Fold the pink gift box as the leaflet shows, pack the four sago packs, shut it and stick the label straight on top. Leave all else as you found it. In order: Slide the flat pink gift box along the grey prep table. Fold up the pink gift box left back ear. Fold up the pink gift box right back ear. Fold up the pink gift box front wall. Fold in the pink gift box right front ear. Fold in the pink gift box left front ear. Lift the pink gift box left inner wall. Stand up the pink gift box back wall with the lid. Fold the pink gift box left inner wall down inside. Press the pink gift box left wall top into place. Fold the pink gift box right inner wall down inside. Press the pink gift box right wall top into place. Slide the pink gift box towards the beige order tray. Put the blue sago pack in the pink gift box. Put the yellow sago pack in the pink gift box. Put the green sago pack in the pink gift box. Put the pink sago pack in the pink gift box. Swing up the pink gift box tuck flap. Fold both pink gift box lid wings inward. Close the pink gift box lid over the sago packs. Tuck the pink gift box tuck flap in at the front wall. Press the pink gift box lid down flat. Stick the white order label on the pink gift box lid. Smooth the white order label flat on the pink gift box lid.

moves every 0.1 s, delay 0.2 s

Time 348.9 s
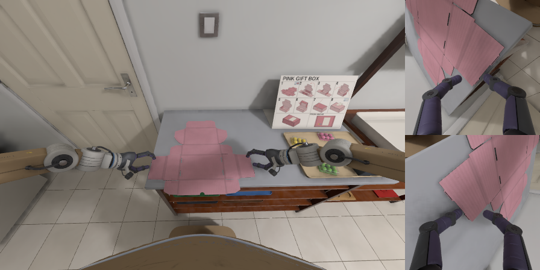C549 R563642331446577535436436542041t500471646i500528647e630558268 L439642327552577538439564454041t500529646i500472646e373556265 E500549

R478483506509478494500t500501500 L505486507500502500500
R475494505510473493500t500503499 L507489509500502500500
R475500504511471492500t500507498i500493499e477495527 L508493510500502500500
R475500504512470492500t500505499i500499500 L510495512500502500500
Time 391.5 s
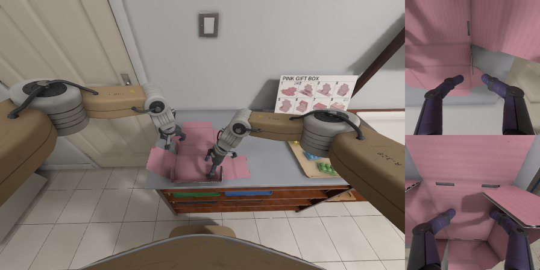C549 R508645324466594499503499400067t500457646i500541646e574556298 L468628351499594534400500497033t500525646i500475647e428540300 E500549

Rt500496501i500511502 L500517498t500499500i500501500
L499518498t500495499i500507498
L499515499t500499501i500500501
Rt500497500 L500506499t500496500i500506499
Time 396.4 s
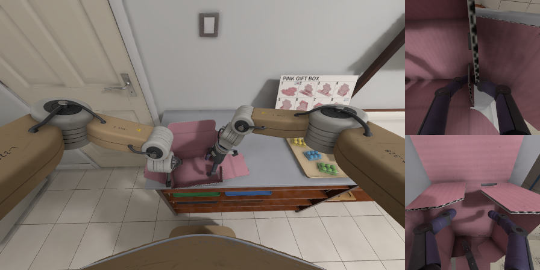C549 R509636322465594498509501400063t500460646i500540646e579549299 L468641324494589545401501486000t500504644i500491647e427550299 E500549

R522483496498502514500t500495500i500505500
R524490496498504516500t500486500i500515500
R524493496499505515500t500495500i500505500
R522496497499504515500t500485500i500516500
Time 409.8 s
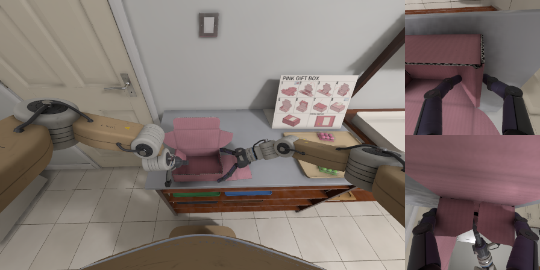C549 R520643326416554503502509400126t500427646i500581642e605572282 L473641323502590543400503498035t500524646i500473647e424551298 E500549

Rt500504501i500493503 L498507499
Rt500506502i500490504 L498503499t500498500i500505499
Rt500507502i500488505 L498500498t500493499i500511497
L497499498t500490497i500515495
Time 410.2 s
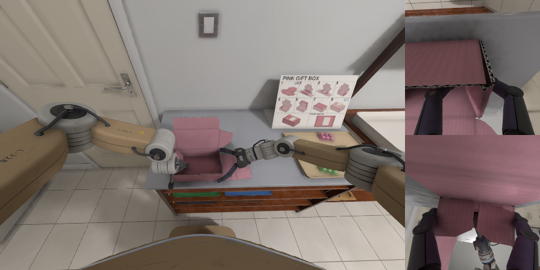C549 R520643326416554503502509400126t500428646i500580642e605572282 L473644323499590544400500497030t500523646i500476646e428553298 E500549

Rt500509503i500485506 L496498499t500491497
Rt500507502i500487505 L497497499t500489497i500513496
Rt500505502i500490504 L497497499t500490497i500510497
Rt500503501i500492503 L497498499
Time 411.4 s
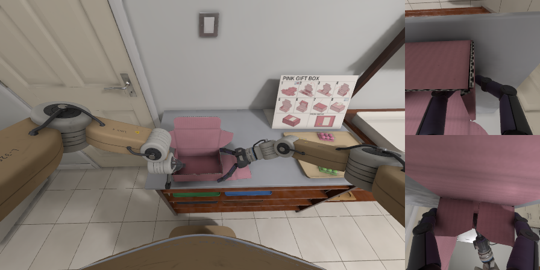C549 R520643326416554503502509400126t500428647i500579643e605572282 L470644323499590544400500497005t500511644i500489644e425552298 E500549

Rt500506502i500489504
Rt500504502i500491504 L498499498
Rt500503501i500494503 Lt500492497i500510496
Rt500502501i500495502 Li500511496
Rt500502501i500495502
Ri500497502
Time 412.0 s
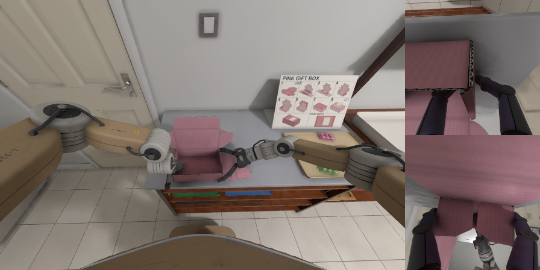C549 R520643326416554503502509400126t500427646i500580642e605572282 L470644323499590544400500497005t500510645i500489645e425553298 E500549

Rt500502501i500498501
Rt500503501i500495502 Lt500494498i500510497
Lt500496498i500507498
Rt500504501i500493503 L499499499t500498499i500502499
Rt500506502i500490504 Lt500501501i500500501
Rt500508502i500488505 Lt500497499i500506498
Rt500506502i500491504 Lt500493497i500513495
Rt500504501i500493503 Lt500491496i500515493
Rt500501501i500496502 Lt500491496
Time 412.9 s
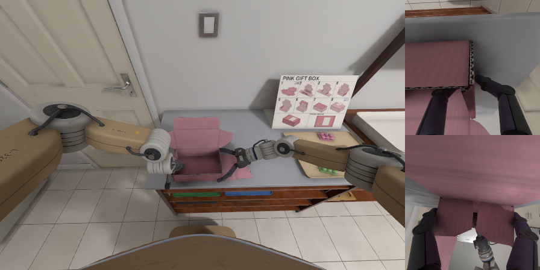C549 R520643326416554503502509400126t500429647i500579643e605572282 L470644323499590544400500497006t500511645i500488646e425553298 E500549

Rt500501500i500497501 Li500514494
Rt500501500i500499500
Rt500501500i500501500
hold
Ri500498501
Ri500498501
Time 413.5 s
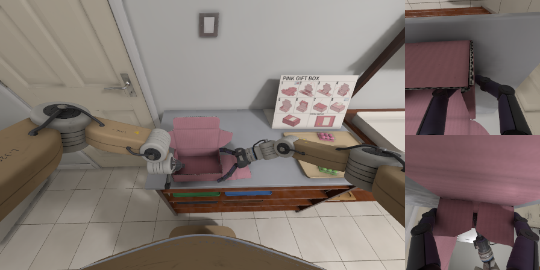C549 R520643326416554503502509400126t500427646i500582642e605572282 L470644323499590544400500497004t500510645i500489645e425553298 E500549

Rt500501501i500499501 Lt500493497i500513495
Lt500494498i500510496
Rt500501501i500499500 Lt500496499i500507498
Rt500504502i500492503 L500499499t500498499i500502499
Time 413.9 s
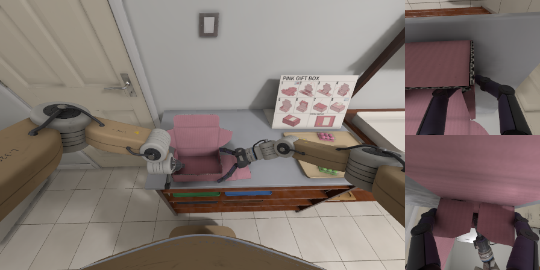C549 R520643326416554503502509400126t500426646i500584641e605572282 L470644323499590544400500497004t500510645i500489646e425553298 E500549

Rt500506502i500489504 Lt500501500i500499500
Rt500510503i500487505
Rt500514504i500481507
Rt500514504i500480507
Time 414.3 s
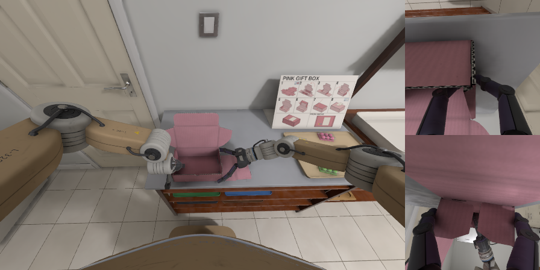C549 R521643326416554503502509400126t500427646i500580642e605572282 L470644323499590544400500497009t500512646i500487646e425553298 E500549

hold
Ri500481506 Lt500495498i500508497
Rt500509503i500485506 Lt500491496i500514494
Rt500506502i500489505 Lt500490496i500515494
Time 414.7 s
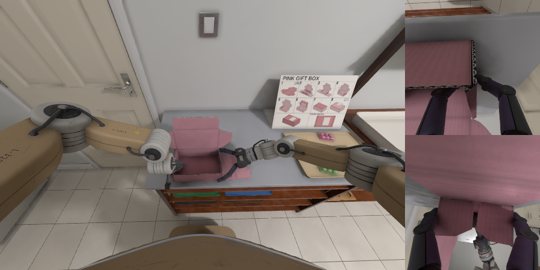C549 R520643326416554503502509400126t500430647i500579643e605572282 L470644323499590544400500497009t500512646i500487646e425553298 E500549

Rt500504501i500492503
Rt500502501i500494503 Lt500491496
Rt500501500i500496501
Rt500500501i500498501
Rt500501500i500499500
Ri500497501 Lt500493497i500509496
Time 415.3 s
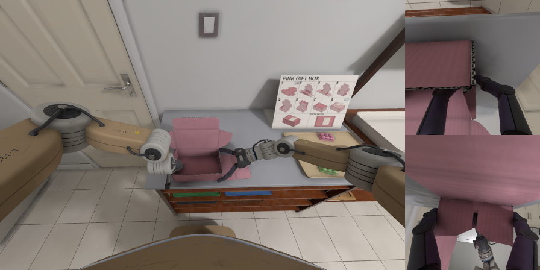C549 R521643326416554503502509400126t500428646i500580642e605572282 L470644323499590544400500497004t500511645i500490645e425553298 E500549

Rt500505501i500493503 Lt500498499i500503499
Rt500505502i500491504 Lt500501500i500499500
Lt500503500i500497500
Ri500492504 Lt500505500i500495500
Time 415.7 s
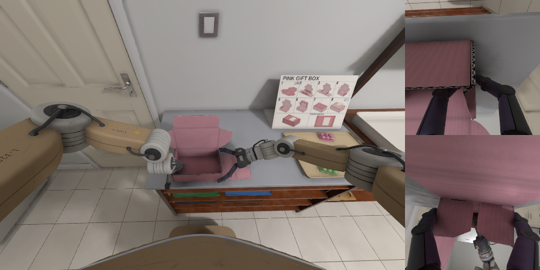C549 R520643326416554503502509400126t500428646i500580642e605572282 L470644323499590544400500497006t500512645i500489645e425553298 E500549

Ri500494503 Lt500507500i500493500
Lt500507500i500493500
Rt500503501i500495502 Lt500504501i500494501
Rt500502501i500497502 L499496499499500500500i500496501
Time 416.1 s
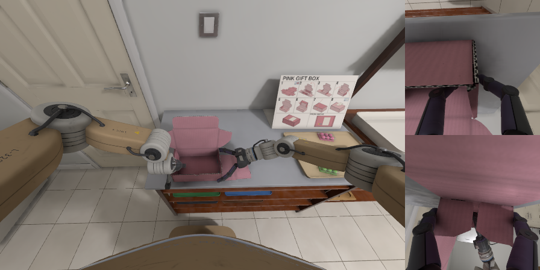C549 R520643326416554503502509400126t500428647i500580643e605572282 L470644323499590544400500497022t500519645i500481646e425553298 E500549

Ri500497501 L499479499494500500500
Rt500502500i500498501 L499462499490500500500e495467505
Rt500502501i500498501 L501457499488500498500i500502500e496457504
Ri500497502 L504461499488500496500e494465501
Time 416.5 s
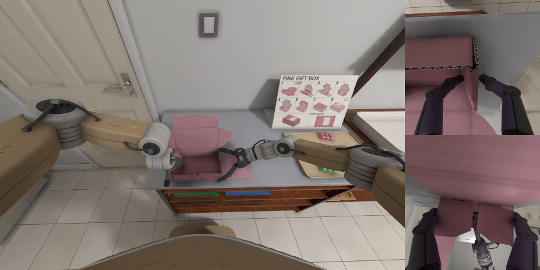C549 R520643326416554503502509400126t500427646i500581642e605572282 L470636323500593537400501497029t500521646i500475647e424546299 E500549

Rt500502501 L508475500490501492500t500498499i500502499e489483498
Rt500504501i500493503 L511489502492501489500t500495498i500507498
Rt500505502i500490504 L508500502495500492500t500501500i500503500
L502507500t500502500i500501500
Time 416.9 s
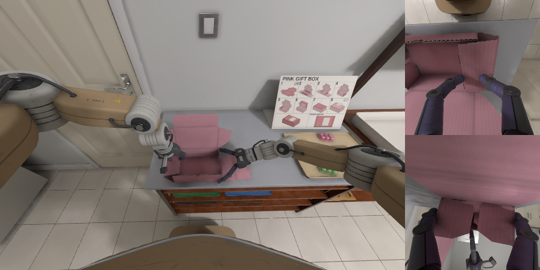C549 R520643326416554503502509400126t500426646i500583642e604572282 L474626323510597522401511498024t500519645i500479646e419537299 E500549

Rt500507503i500488505 L501509499500500499500t500503501
Rt500510503i500485506 L500509499e498514499
Rt500511503i500485506 L500507499e497512499
Rt500510502i500486505 Lt500503502e500505500
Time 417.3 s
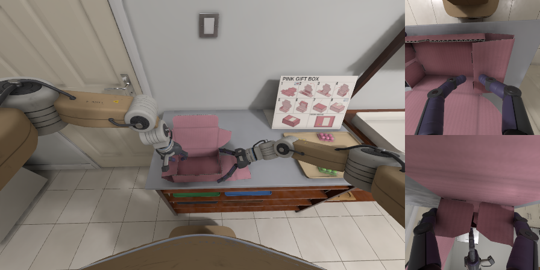C549 R521643326416554503502509400126t500427647i500580643e605572283 L475629324512597521401513497022t500519644i500480646e418540299 E500549

Rt500508503i500488505 Lt500504503
Rt500506502i500490504 L501506498
Rt500503501i500495502 L500503498501500498500t500507503i500498500
Rt500502501i500497502 L498487496504499495500t500508503
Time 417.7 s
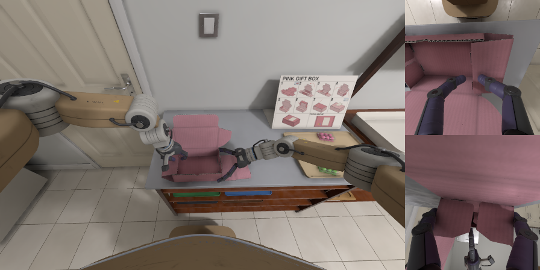C549 R521643326416554503502509400126t500427646i500580642e604572283 L475628324512597521401513497022t500518645i500480646e418540299 E500549

Ri500498501 L493472494507498490500t500513503i500495500
Rt500501500i500498501 L481477495508497484500t500505500
Ri500498501 L471492495508497480500t500503499i500495500
L469502496507498478500i500496500
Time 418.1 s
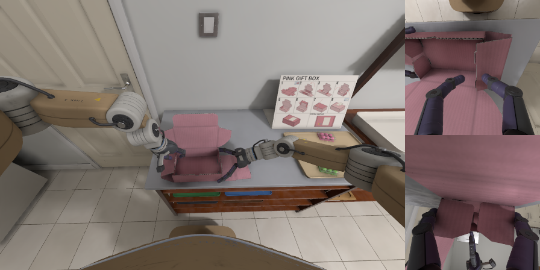C549 R520643326416554503502509400126t500426646i500583642e604572282 L471620322524592530404526496036t500529647i500476646e403539294 E500549

Rt500502501 L471506496507498477500
Rt500503502i500494503 L478511497506497476500i500498500
Rt500507503i500488505 L484516498506497476500
Rt500512504i500481507 L487520500506497476500
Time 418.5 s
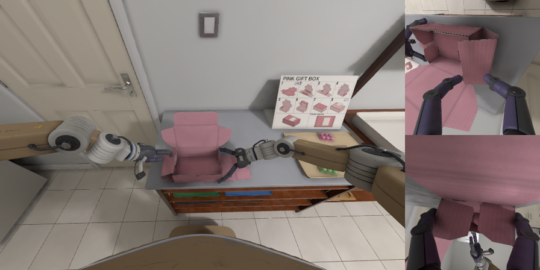C549 R521643326416554503502509400126t500425646i500583641e605572282 L460624321554574540421561495041t500529646i500472646e377550272 E500549

Rt500513504i500480507 L489519500505497478500
Rt500512503i500482506 L492512499504498486500
hold
Ri500484506
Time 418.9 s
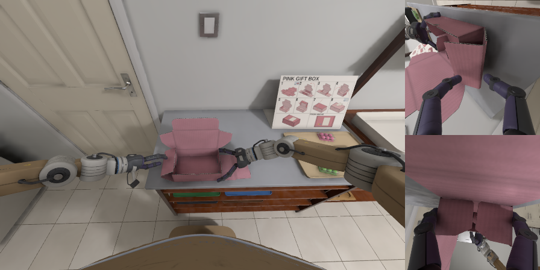C549 R521643326416554503502509400126t500430647i500578643e605572283 L456630322569556546438578497041t500529646i500472646e372559260 E500549

Rt500508502i500488504
Rt500504502i500493503
Rt500502501i500496502
Rt500500501i500498501 L502499499
Rt500501500i500499500
Rt500501500i500499500 L502499499
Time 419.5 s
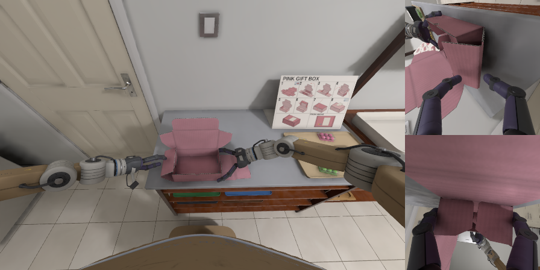C549 R521643326416554503502509400126t500428647i500579643e605572283 L456631322569556547438579497041t500529646i500472646e372560260 E500549

Rt500501500i500499501
Rt500503501i500494503
Rt500505502i500490504
Rt500505502i500491504
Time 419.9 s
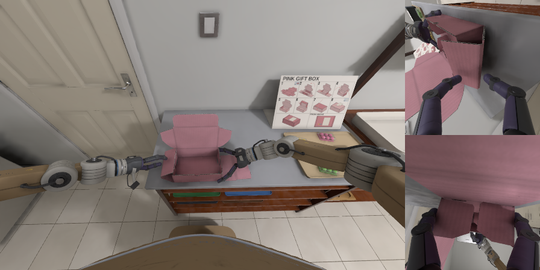C549 R521643326416554503502509400126t500426646i500583641e605572283 L457631322569556547438579497041t500529646i500472646e372560260 E500549

Rt500504502i500494503 L504502499500500496500t500502500i500498500
Rt500507502i500489504 L511508500500500488500
Rt500512504i500481507 L516507500500500493500t500500499i500499500e511512510
Rt500513503i500480507 L519498500500500510500t500499500i500501500
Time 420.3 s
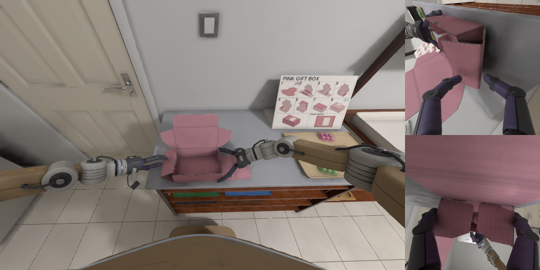C549 R521643326416554503502509400126t500427646i500581642e605572283 L458632322572552546443582497043t500530646i500471646e373563260 E500549

Rt500511503 L521493499499500521500t500497499i500504499
Rt500507502i500488505 L521493499499501525500t500493499i500510498
Rt500504501i500492503 L520494499499501526500t500492499i500510498
Rt500502500i500495502 L519496499499500526500t500492498i500509498
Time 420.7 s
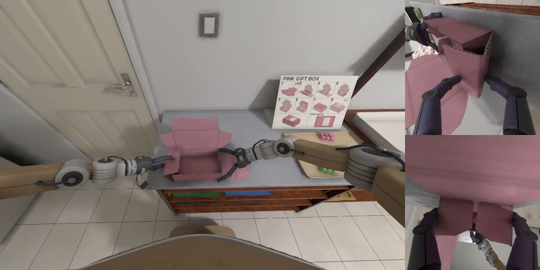C549 R521643326416554503502509400126t500430647i500578643e605572283 L466632322563563546430572497041t500529646i500472646e379561270 E500549

Rt500500501i500497501 L515499500499500525500t500494499i500506499
Rt500500501i500498501 L508502500499500521500t500495499
Ri500499500 L504505500500499519500i500503500
Rt500503501i500496502 L503508499500499518500t500495499e549491527
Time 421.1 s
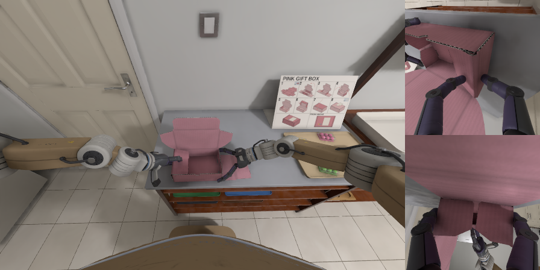C549 R521643326416554503502509400126t500427646i500580642e605572282 L472632322537582544410543497026t500524645i500481644e395556287 E500549

Rt500507502i500492504 L503511499499500518500t500495499i500502500
Rt500509502i500488505 L503514499499500518500t500494499i500504499
L502515499499499516500t500497500i500501500
Rt500505502i500491504 L502516498499499514500t500498500i500499501
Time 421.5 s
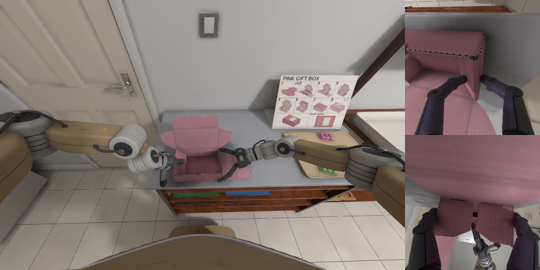C549 R521643326416554503502509400126t500428647i500580642e605572282 L473637323512589544401515497022t500521645i500483644e415553296 E500549

Rt500502501i500494503 L501514498499499510500t500499501i500497502
Rt500500501i500497502 L500511498t500499500i500497501
Ri500498501 L499508498500500501500t500499500i500498501
Rt500501500i500499500 Lt500499500i500498501
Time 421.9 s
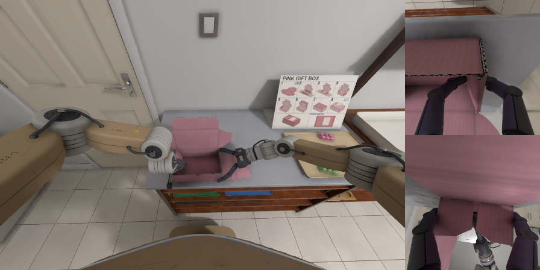C549 R521643326416554503502509400126t500428647i500580643e605572282 L473643323499590544400500496025t500522646i500481646e426556297 E500549

Rt500502500i500499500 Lt500494498i500507498
Ri500497501 L498499499t500487495i500519492
Rt500504501i500494503 L496499499t500486495i500520492
Rt500505502i500491504 L496498498t500490497i500511496
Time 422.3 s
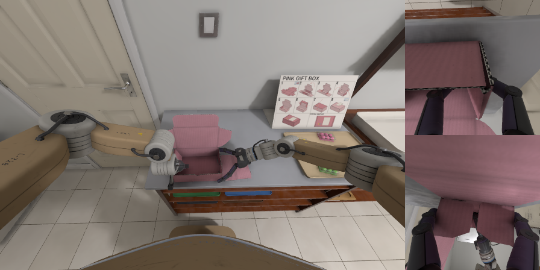C549 R521643326416554503502509400126t500426645i500582641e605572282 L473644322499590544400500496024t500521646i500481646e426557297 E500549

Rt500506502 L497497498t500491497i500505499
Rt500507503i500489505 L497497499t500490496i500506498
Rt500512504i500482507 L497497499t500488496i500510496
Rt500515505i500478508 L497498499t500495498i500503499
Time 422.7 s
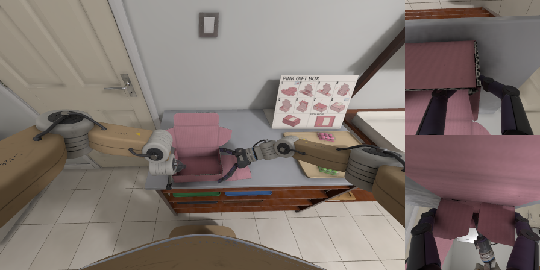C549 R521643326416554503502509400126t500426646i500582642e605572282 L471644322499590544400500496005t500514643i500492642e424557297 E500549

Rt500515504 L497498499t500494499i500505499
Rt500512503 Li500506499
Rt500509502i500484505
Rt500506502i500488505 Lt500493498i500509498
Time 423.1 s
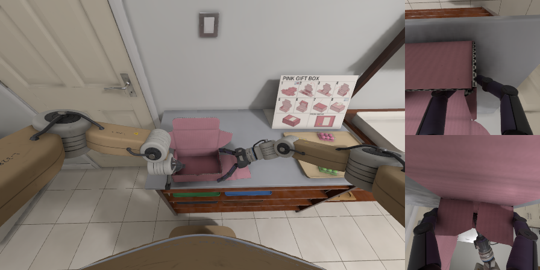C549 R520643326416554503502509400126t500430647i500579643e605572282 L470644322499590544400500496005t500513644i500491643e423556297 E500549

Rt500504501i500492503 Li500509497
Rt500502501i500495502 Lt500492497i500510496
Rt500501500i500497501 Lt500491497
Rt500500501i500499501 L498498498i500511496
Rt500500501i500499500 L497498498
Rt500500501i500500501 L498499499
Rt500501500
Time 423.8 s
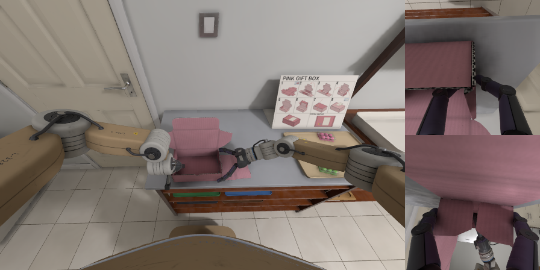C549 R520643326416554503502509400126t500427647i500581642e605572282 L470644322499590544400500496004t500511645i500490645e423556297 E500549

Rt500503500i500495502
Ri500495502
Rt500500501i500499500
Rt500498500i500503499
Rt500496498i500505497
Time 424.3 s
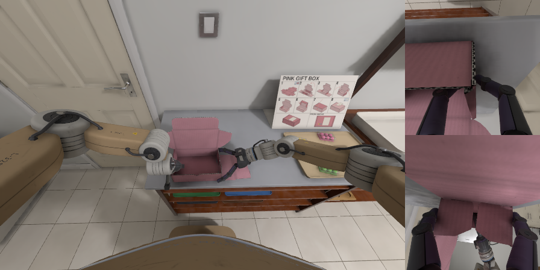C549 R520643326416554503502509400126t500427647i500580642e605572282 L470644322499590544400500496004t500512645i500491645e423556297 E500549

Rt500495497i500506496
Rt500485491i500509493
Rt500488493i500505497
Ri500501499
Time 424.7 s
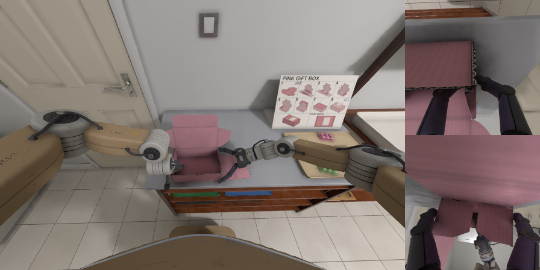C549 R520643326416554503502509400126t500420643i500586639e605572282 L470644322499590544400500496004t500512645i500491645e423556297 E500549

Rt500497498i500499501
Rt500499499
R502498499
R517497499
R532495499t500505504i500495504
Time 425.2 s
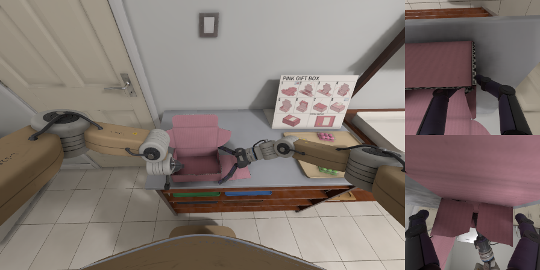C549 R521643326416554503502509400126t500411637i500588638e605572282 L470644322499590544400500496004t500512645i500491645e423556297 E500549

R534484493499500499500
R525473488498500498500t500510507i500489507
R508470487495504495500t500504502i500494503
R493471489491509492500t500510504i500484506e512481499
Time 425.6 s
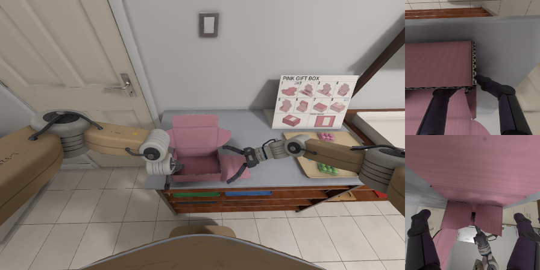C549 R533638324417555503502508400126t500416641i500584641e616566278 L469644322499590544400500496004t500512645i500491645e423556297 E500549

R485474491488511492500t500508503i500490503
R482474493487512493500t500509502i500491502
R476477495486513495500t500506501i500487500
R470481497485514498500t500506500i500488500
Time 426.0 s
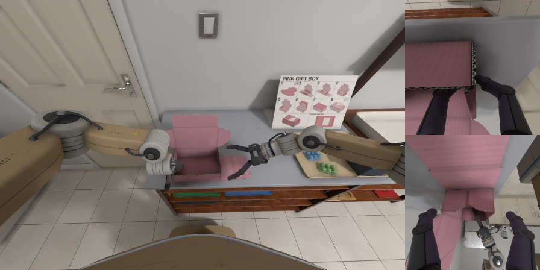C549 R529626320425566506485492401125t500428646i500570647e619560278 L469644322499590544400500496004t500512645i500491645e423557297 E500549

R461485500483515502500t500509500i500488500
R453488503481516506500t500510500i500488500
R450491505481517508500t500509500i500488500
R450491505482517509500t500507500i500488500
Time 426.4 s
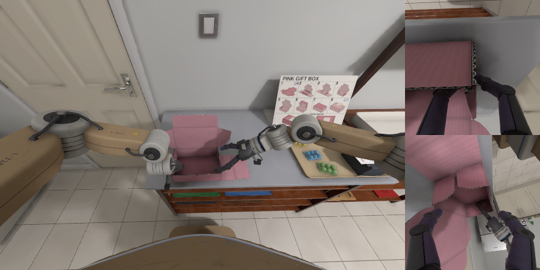C549 R516620320426566506466471410104t500437646i500557647e610562285 L470644322499590544400500496004t500512645i500491645e423557297 E500549

R450491505483517509500t500507500i500488500
R449493505482517509500t500507500i500488500
R450498506481517509500t500508500i500488500
R450503507481516510500t500509500i500491500
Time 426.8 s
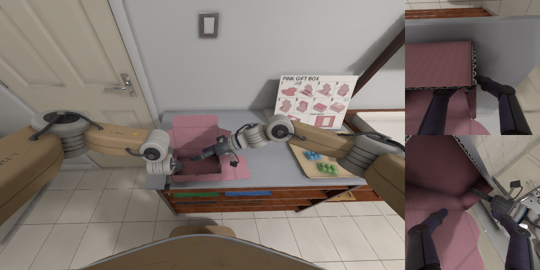C549 R491616323418557509451440437076t500448646i500540647e595569289 L470644322499590544400500496004t500512645i500491645e423557297 E500549

R451506508482516510500t500510500i500495500e457517499
R455507508483515509500t500509500i500495500e459514497
R472504504489510506500t500511500i500496500
R491501501t500512500
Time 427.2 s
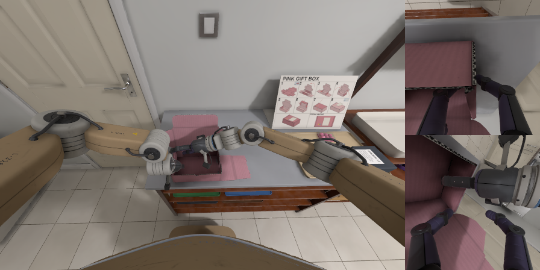C549 R472618327414549512450421465058t500458646i500532647e577576288 L470644322499590544400500496004t500512645i500491645e423557297 E500549

Rt500505499i500491498
Rt500511497i500481495
Rt500504499i500496499
Rt500501501i500506502
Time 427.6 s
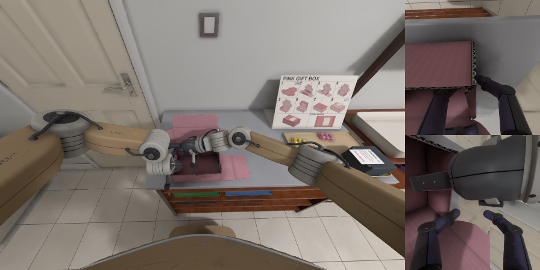C549 R467619328413547514451417474040t500469646i500526646e575577288 L470644322499590544400500496004t500512645i500491645e423556297 E500549

R500502499i500511503
R500509499
R501514499
R501515499
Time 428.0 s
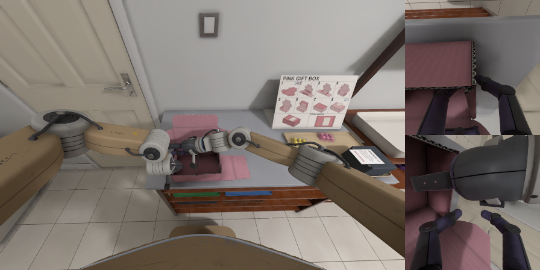C549 R467621328413547514451417473040t500471646i500527647e574578287 L470644322499590544400500496004t500512645i500491645e423556297 E500549

R501513498 Lt500489495i500514494
Rt500493501 Lt500487494i500517492
Rt500489503 Lt500484492i500520490
R500505497t500486503 Lt500482491i500522488
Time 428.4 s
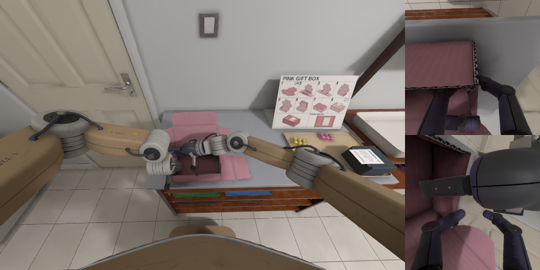C549 R467625329413547515451417473031t500481643i500528647e573579287 L470644322499590543400500496004t500512646i500491645e423557297 E500549

Rt500484504 Lt500480490i500525486
Rt500482504 Lt500478488i500527484
Rt500480504 Lt500482491i500521489
Rt500478504 Lt500486493i500517492
